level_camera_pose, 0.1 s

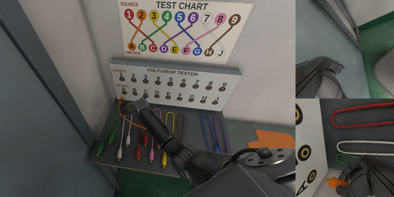R -146 597 531, -68 4 73, -1 100 -6, 12, tips 13 28 104, 19 52 105, 4 54 105, -9 36 47, -18 35 43. L -232 781 -111, 9 94 -33, 37 -34 -86, 81, tips 13 10 103, 18 -89 104, 3 -90 105, -11 -90 102, -24 -88 86. Base. Head -26 47. Camera 1574, 0 73 68, 100 0 0
R464649383432504573499600494012t500500500i500500500m500500500r500500500l500500500 L442695222509594467537466414081t500500500i500500500m500500500r500500500l500500500 B500500500 E500500

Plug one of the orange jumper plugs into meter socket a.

R463649383432504573499600494000t501517494i500492498m500490496
